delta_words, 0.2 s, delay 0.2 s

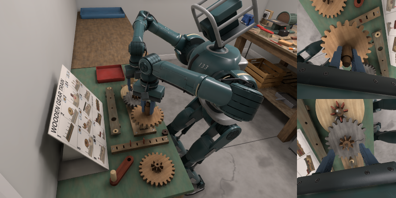R -37 551 770, 0 100 0, 97 0 25, 64. L 19 509 554, 0 100 -1, -92 0 39, 24. Base. Camera 694, 3 63 77, 100 -4 0

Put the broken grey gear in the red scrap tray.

R down 40 away 1 ccw 1 L right 0 tipaway 0 close 11 B500500500
